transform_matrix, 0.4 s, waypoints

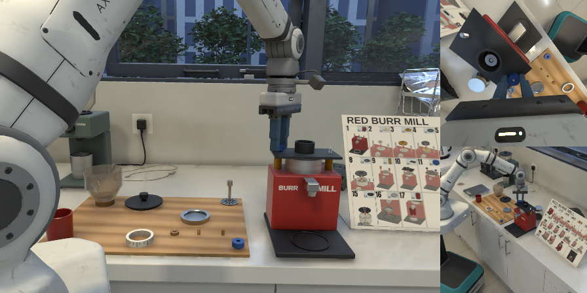R 568 307 1008, 0 0 -100, -90 -44 0, 25. Base. Camera 154 -308 1158, 39 90 -21, 92 -39 2
matrix: 0.444 -0.896 0.003 0.568 -0.896 -0.444 0.000 0.307 0.001 -0.003 -1.000 1.008; gripper: 0.025
base: 0.000 0.000 0.000

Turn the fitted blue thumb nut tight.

matrix: -0.420 -0.908 0.009 0.568 -0.908 0.420 0.004 0.306 -0.008 -0.006 -1.000 1.008; gripper: 0.016
base: 0.000 0.000 0.001
